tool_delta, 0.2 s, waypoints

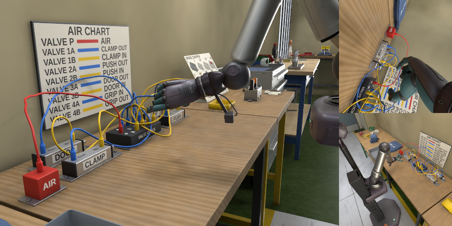R -29 200 861, -55 45 70, -79 -2 -61, 41, tips 15 8 117, 15 86 118, 7 43 74, -10 40 66, -22 39 59. Base. Camera 366, 0 24 97, 100 2 0

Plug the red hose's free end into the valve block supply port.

R504498444501500500501t499500500i500500500m500500500r500500500l500500500 B500500500
